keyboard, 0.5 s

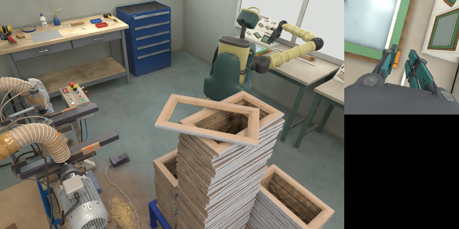R 1107 1041 2650, -22 91 36, 83 -2 56, 30. Base. Camera 1153, 0 62 78, 100 0 0

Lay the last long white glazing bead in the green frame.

> d85 f3 s76
